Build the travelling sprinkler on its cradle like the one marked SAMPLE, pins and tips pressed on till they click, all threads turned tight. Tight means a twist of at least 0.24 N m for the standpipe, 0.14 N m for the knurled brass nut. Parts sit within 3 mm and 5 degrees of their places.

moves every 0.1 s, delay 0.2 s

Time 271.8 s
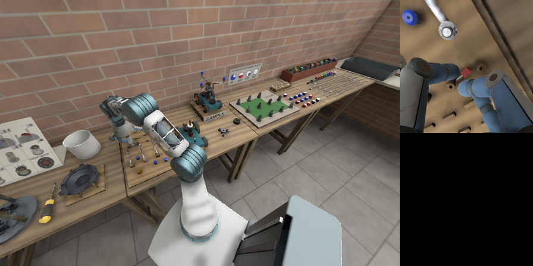C547 R392666384500600500438500579034t500474658i495500646m500526657r374500636e449576347 E446546

R500504501i493500490
R500508500i496500491
R500512500i497500492e500507503
R500513500i497500492
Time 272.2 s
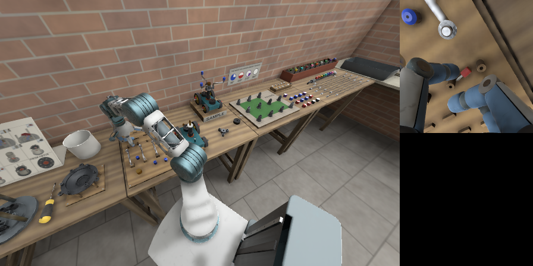C547 R392667385500600500438500579034t500474658i480500631m500526657r374500636e449577348 E446546

R500510501i498500492
R500507500i498500492
R500506499i499500493
R500505500i499500492
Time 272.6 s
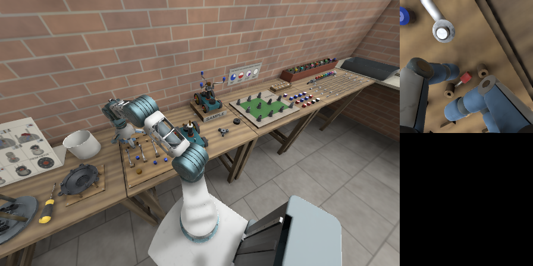C547 R392672385500600500438500579034t500474658i477500621m500526657r374500636e448579349 E446546

Ri500500492
R500500500i500500492
Ri500500492
Ri500500492
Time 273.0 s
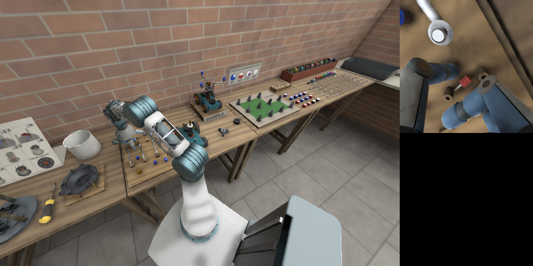C547 R392674385500600500438500579034t500474658i476500612m500526657r374500636e448580349 E446546

Rt500511500i501500492m500491501
Rt500515500i501500493
Rm500491501
Rm500491499
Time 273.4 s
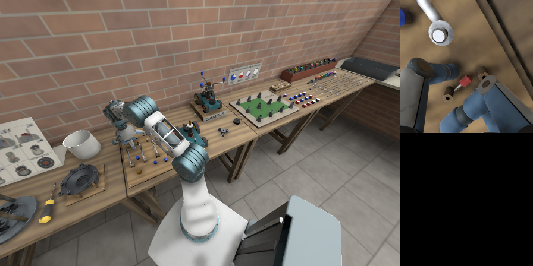C547 R392674385500600500438500579030t500476658i476500603m500525658r374500636e448580349 E446546

Rm500490498
Rm500493499
Rt500501499m500494499
Rt500502498m500494498
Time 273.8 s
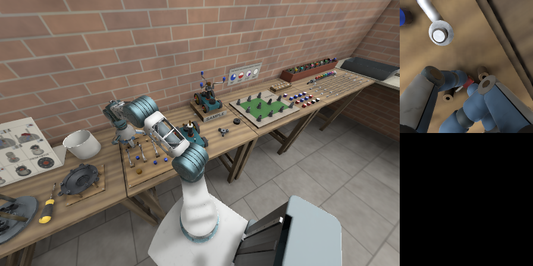C547 R392674385500600500438500579007t500488658i476500598m500514658r374500636e448580349 E446546

Rt500503497m500493497
Rt500504497m500493496
Rt500506497m500493495
Rt500506498m500494495
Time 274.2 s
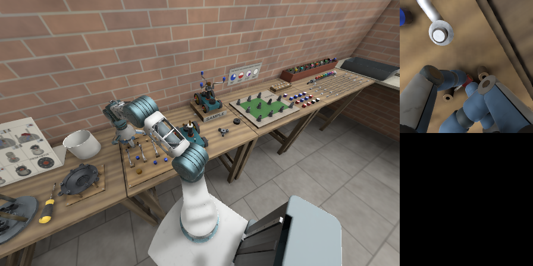C547 R392674385500600500438500579005t500487657i477500598m500512658r374500636e448580349 E446546

hold
hold
hold
R499501501500498500500
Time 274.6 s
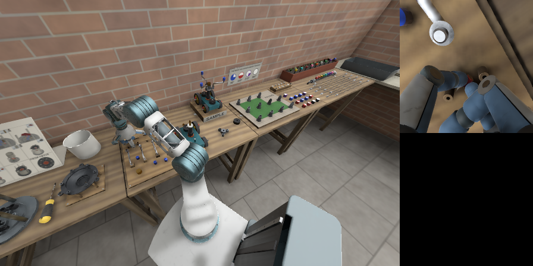C547 R392674385500600500438500579003t500489657i477500598m500511656r374500636e448580349 E446546

R498501501500495500500
R498502501500489500500
R496502502500484500500
R496502502500479500500
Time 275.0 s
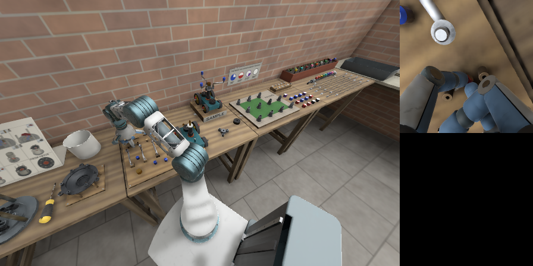C547 R392674385500600500436500576001t500490657i477500598m500510656r374500636e448580349 E446546

R494502502500476500500
R494502502500475500500t500497502m500503504
R494502502500475500500t500495503m500502503
R492502502500475500500t500494503
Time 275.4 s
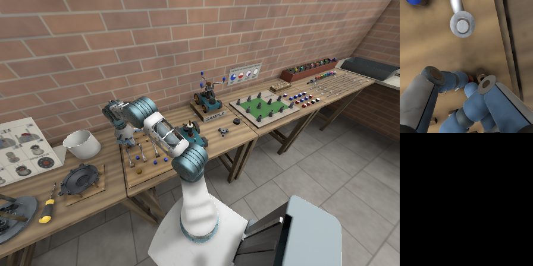C547 R390674385500600500417500555000t500490656i477500598m500510655r374500636e446581350 E446546

R492503502500476500500m500502502
R493503502500478500500t500500501m500501500
R494504502500483501500t500505498m500500499
Rt500510496
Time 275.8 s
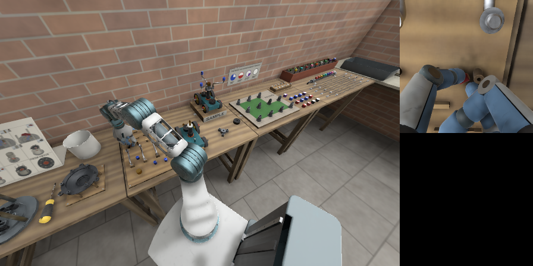C547 R388673386501600500403501522009t500484659i477500598m500512658r374500636e444583350 E446546

Rt500511495m500499499
Rt500511494m500497498
R500500500500499500500t500508495m500494497
R499501500500497500500t500503496m500490495
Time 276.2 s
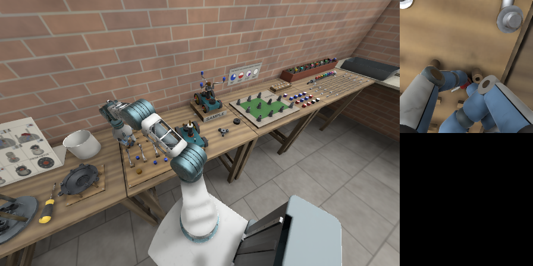C547 R386674386500600500400500508005t500490657i477500598m500514659r374500636e444584350 E446546

R499501500500496500500t500498500m500486494
R499501500500495500500t500491504m500484493
R499501500500495500500t500488506m500484492
hold
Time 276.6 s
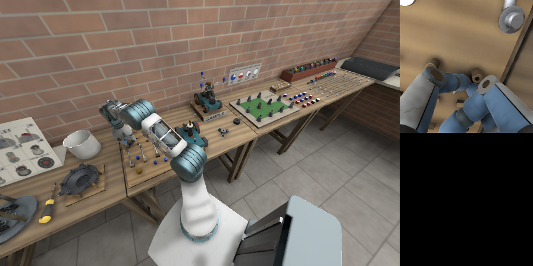C547 R386674386500600500400500504001t500493654i477500598m500513658r374500636e444584350 E446546

Rt500504499m500507503
Rt500513496m500519508
Rt500519493m500521509
Rt500496499m500517506
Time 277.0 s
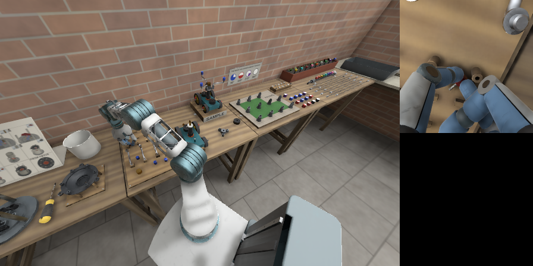C547 R386674386500600500400500500001t500482660i477500598m500501652r374500636e444585350 E446546

Rt500487498m500513502
Rt500487498m500505499
Rt500484499m500501497
Rt500483504m500494496
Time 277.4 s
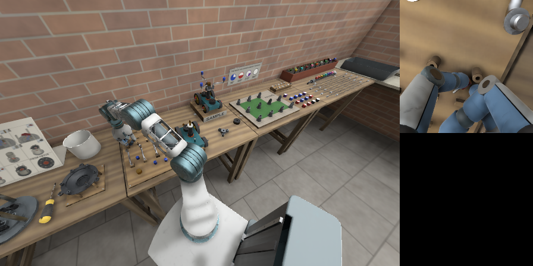C547 R386674386500600500400500500014t500487655i477500598m500520660r374500636e444584350 E446546

Rt500487505m500488495
Rt500496504m500493499
Rt500502501m500498501
Rt500504501
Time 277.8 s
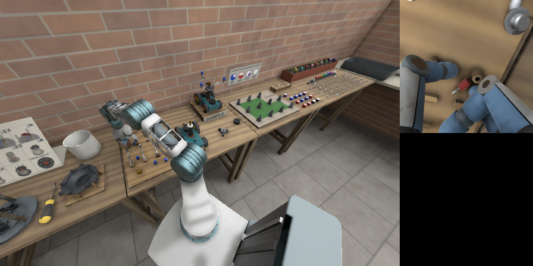C547 R386674386500600500400500500029t500469657i477500598m500517656r374500636e444585350 E446546

Rt500504500m500502502
Rt500502500
Rt500500499
Rt500498499
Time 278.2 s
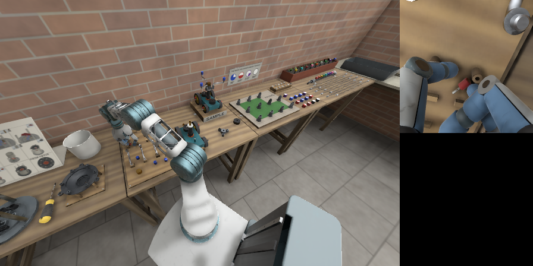C547 R386674386500600500400500500025t500471659i477500598m500515657r374500636e444585350 E446546

R500499500501500500500t500496499
R500494500t500498500
R500490499503501500500t500501500
R499490498511502499500
R498492497521503498500
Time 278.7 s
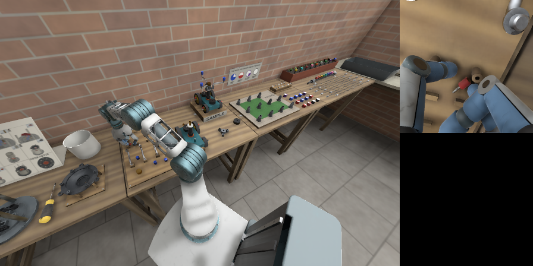C547 R386673386500600500400500500028t500469658i477500598m500516658r374500636e444584350 E446546

R498495496530504497500
R500497497534504497500
R500497497533504498500
R500497498528503498500
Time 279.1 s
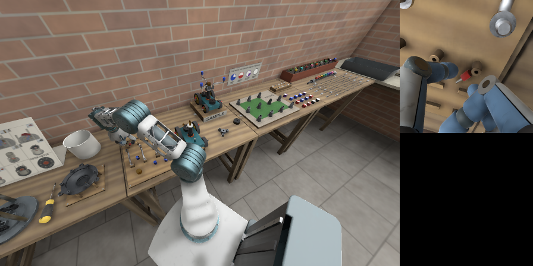C547 R385670386502596527400501504025t500471658i477500598m500516658r374500636e442579339 E446546

R500498498520502499500
R500500499513501499500
R501500500507501499500
hold
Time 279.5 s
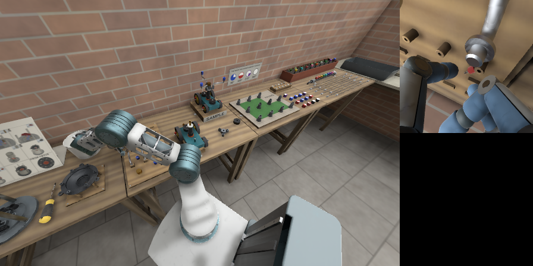C547 R385668386505579561400500509025t500471658i477500598m500516658r374500636e435580326 E446546

hold
R500500500
Rt500509500m500504500r505500505
Rr519500515
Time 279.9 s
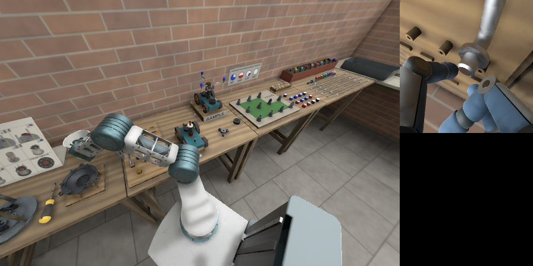C547 R385668386506575566400500509025t500471658i477500598m500516658r374500636e433582324 E446546

Rr519500515
Rr520500514
Rr521500512
Rr522500510
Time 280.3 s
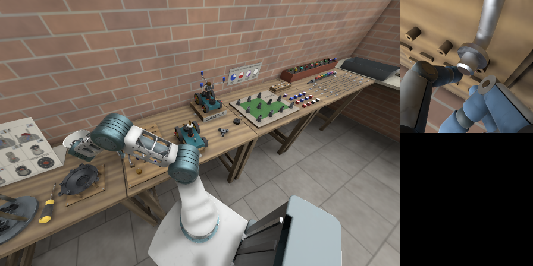C547 R385668386506575566400500509020t500480658i477500598m500519658r389500648e433582324 E446546

Rr523500509
Rr523500507
Rr523500506
Rr524500504
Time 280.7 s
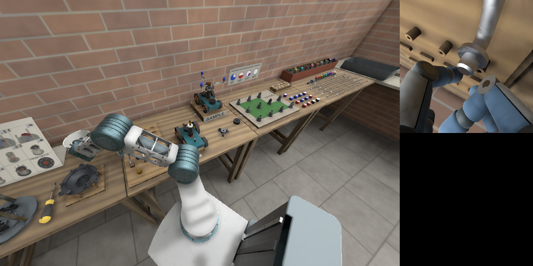C547 R385668386506575566400500509020t500480658i477500598m500520658r414500660e433582324 E446546

Rr519500502
Rr514500500
Rr510500499
R500501500r509500499
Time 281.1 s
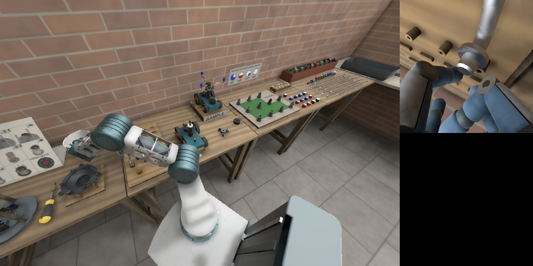C547 R385668386506575566400500509020t500480658i477500598m500520658r440500665e433582324 E446546

R500504500r508500498
R500508500r508500498
R500510500r507500498
R500510500r507500497
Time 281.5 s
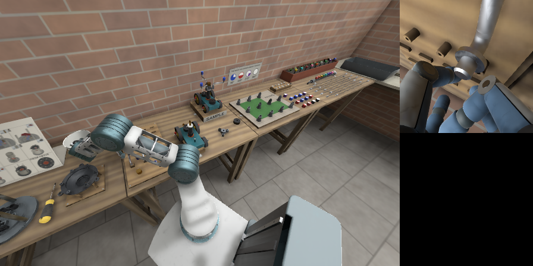C547 R385669386506575566400500509020t500480658i477500598m500520658r450500664e433582324 E446546

R500508500r507500497
R500506500r507500497
R500504500r507500497
Rr506500497
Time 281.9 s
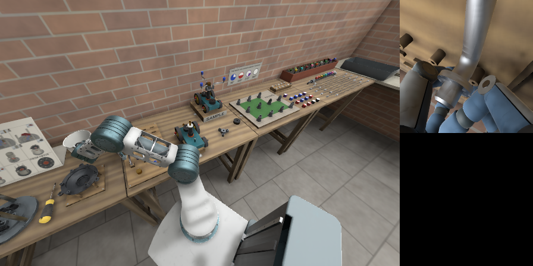C547 R385673386507575566400500509020t500480658i477500598m500520658r459500661e431584324 E446546

R500501500r504500498
hold
hold
Rt500504500m500496500
Rt500508500m500492500
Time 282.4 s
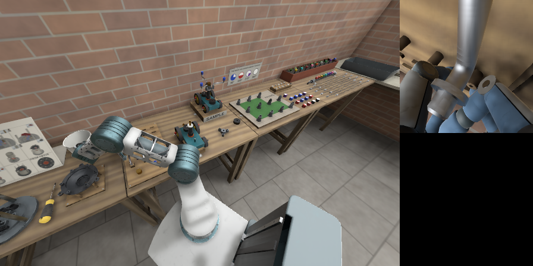C547 R385674386506575566400500509020t500480658i477500598m500520658r465500658e431585324 E446546

hold
hold
hold
Rt500503500m500497499
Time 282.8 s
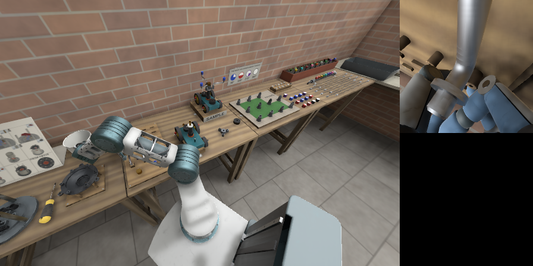C547 R385674386506575566400500509007t500487658i477500598m500513658r465500658e431585324 E446546

Rt500504499m500495498
Rt500504498m500494497
Rt500504497m500493496
Rt500504497m500492496
Rt500504497m500492495
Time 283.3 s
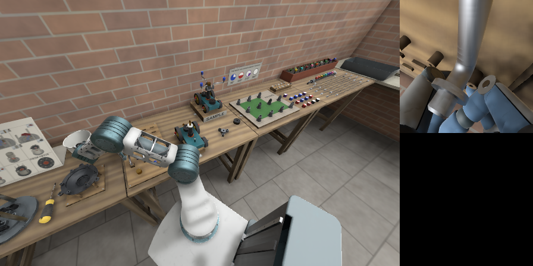C547 R385674386506575566400500509005t500488658i477500598m500513658r465500658e431585324 E446546

hold
R500499500
R500494500
R500489500
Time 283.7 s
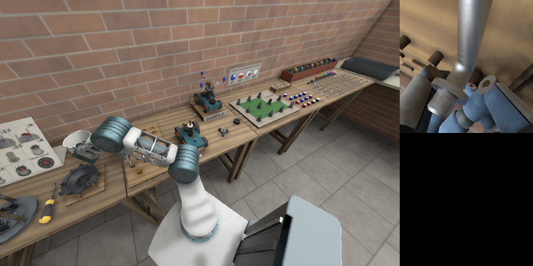C547 R385674386506575566400500509003t500489657i477500598m500511657r465500658e431585324 E446546

R501487499t500497502m500504503
R501488496499499500500t500497502
R501492490499498500500t500498502e509495496
R501497492
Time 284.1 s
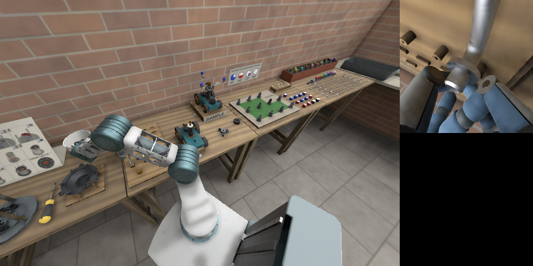C547 R386670386506575566400500509000t500490656i477500598m500508655r465500658e432582324 E446546

hold
hold
R500500500
hold
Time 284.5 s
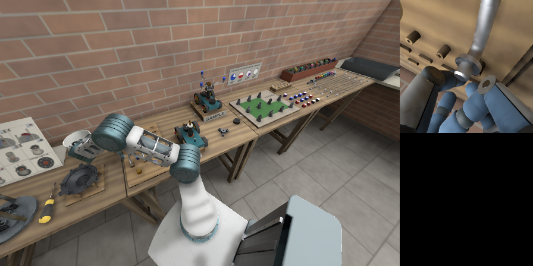C547 R386668383505576565400500508004t500488658i477500598m500512658r465500658e434581323 E446546

hold
R500496501499500500500
R500493502496500501500
R500494504488501502500
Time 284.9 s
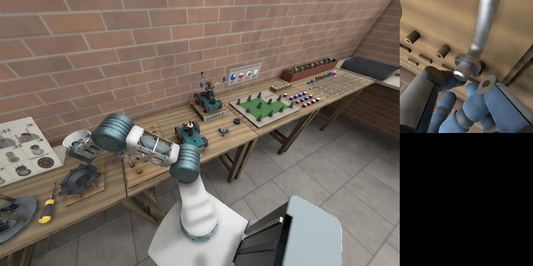C547 R386668383505576565400500508004t500488658i477500598m500512658r465500658e434581323 E446546

R500497508480502502500
R500498510476503502500
R499499509476502503500
R500499507481501502500
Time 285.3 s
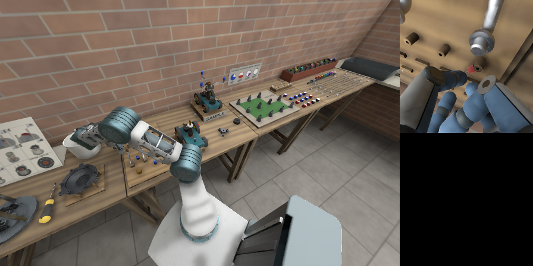C547 R386666385505588548401500510004t500488658i477500598m500512658r465500658e438578328 E446546

R501499505488501501500
R499500502494500501500
hold
hold
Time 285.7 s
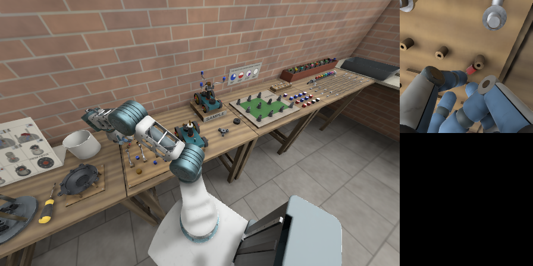C547 R386666387504596527401500512004t500488658i477500598m500512658r465500658e441578338 E446546

hold
Rt500489500m500509500
hold
Rm500509500
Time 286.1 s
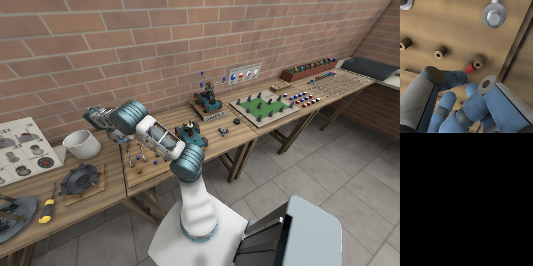C547 R385666387503597526401500512005t500488658i477500598m500512658r465500658e442578339 E446546

Rt500497500
hold
hold
hold
hold
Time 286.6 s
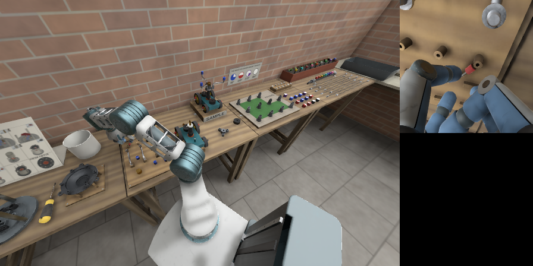C547 R385666387503597526401500512025t500478658i477500598m500522658r465500658e442578339 E446546

hold
R500503499502500500500
R500508499504499499500
R500512499505498499500
R499513499506498499500
R500511498
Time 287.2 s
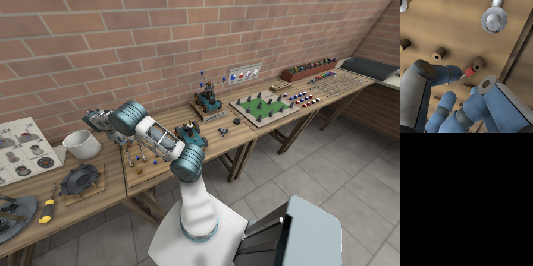C547 R385669387503596529401500511025t500478658i477500598m500522658r465500658e441579338 E446546

R500508498502500500500
R500505500
R500504500
hold
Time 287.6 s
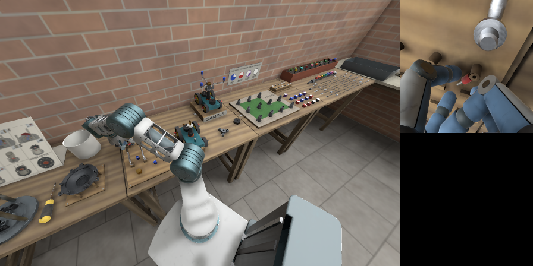C547 R385673386504594534400500510025t500478658i477500598m500522658r465500658e439580336 E446546

hold
hold
Rt500511500m500490500
hold
hold
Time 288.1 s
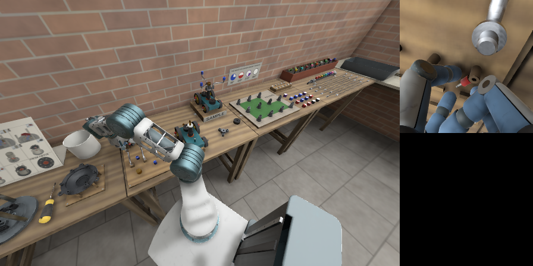C547 R385674386503594534400500510025t500478658i477500598m500522658r465500658e439580336 E446546

hold
Rm500497499
Rt500502498m500496498
Rm500494497
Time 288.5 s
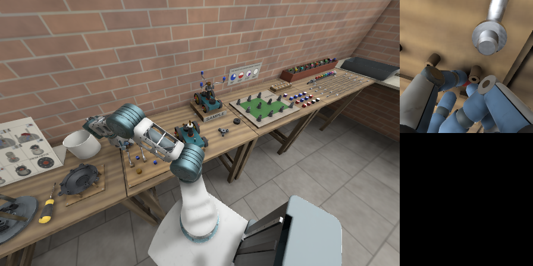C547 R385674386503594534400500510007t500488658i477500598m500513658r465500658e439580336 E446546

Rt500503498m500493497
Rm500493496
Rm500493497
hold
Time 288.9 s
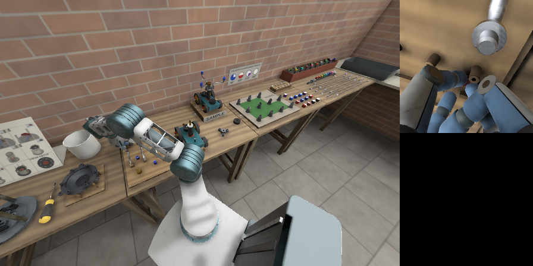C547 R385674386503594534400500510004t500488657i477500598m500511657r465500658e439580336 E446546

hold
R498500501500503500500
R495500502500506500500
R492500503500509500500
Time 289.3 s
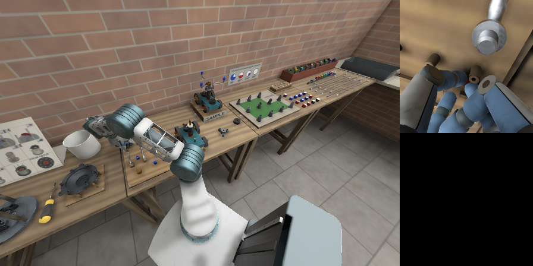C547 R385673386504594534401500510003t500488657i477500598m500510657r465500658e439580336 E446546

R491501504500511500500
R490501503500510500500
R490501502500507500500
R490501500
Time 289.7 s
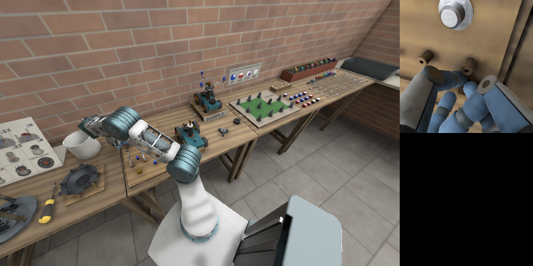C547 R382673388508594533403500523000t500489657i477500598m500508656r465500658e434583336 E446546

R490502498500500500500t500500501m500507503
R490502496500496500500t500499502m500512504
R491502495500493500500t500498502m500515505
R492503494500488500500t500498502m500504501
